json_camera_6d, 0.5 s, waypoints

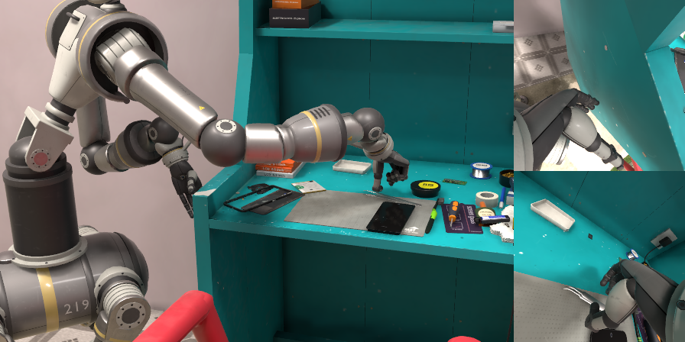R 292 41 1747, 3 94 34, 69 -26 67, 19, tips 13 17 90, 14 61 91, 5 37 62, -8 33 55, -18 33 50. L -137 75 1829, 26 67 -69, -33 -61 -72, 81, tips 13 10 103, 18 -89 104, 3 -89 105, -11 -90 102, -24 -88 86. Camera 1407, -3 -94 -34
{"right": {"position": [0.292, 0.041, 1.747], "rotation": [-0.723, -0.218, 0.656, 0.691, -0.263, 0.674], "gripper": 0.019, "thumb": [0.013, 0.017, 0.090], "index": [0.014, 0.061, 0.091], "middle": [0.005, 0.037, 0.062], "ring": [-0.008, 0.033, 0.055], "little": [-0.018, 0.033, 0.050]}, "left": {"position": [-0.137, 0.075, 1.829], "rotation": [0.907, -0.417, -0.062, -0.330, -0.610, -0.720], "gripper": 0.081, "thumb": [0.013, 0.010, 0.103], "index": [0.018, -0.089, 0.104], "middle": [0.003, -0.089, 0.105], "ring": [-0.011, -0.090, 0.102], "little": [-0.024, -0.088, 0.086]}}

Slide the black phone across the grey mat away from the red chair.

{"right": {"position": [0.292, 0.046, 1.749], "rotation": [-0.723, -0.218, 0.656, 0.691, -0.263, 0.674], "gripper": 0.016, "thumb": [0.014, 0.019, 0.091], "index": [0.014, 0.058, 0.091], "middle": [0.006, 0.037, 0.062], "ring": [-0.008, 0.033, 0.056], "little": [-0.018, 0.033, 0.051]}, "left": {"position": [-0.137, 0.075, 1.829], "rotation": [0.907, -0.417, -0.062, -0.330, -0.610, -0.720], "gripper": 0.081, "thumb": [0.013, 0.010, 0.103], "index": [0.018, -0.089, 0.104], "middle": [0.003, -0.089, 0.105], "ring": [-0.011, -0.090, 0.102], "little": [-0.024, -0.088, 0.086]}}
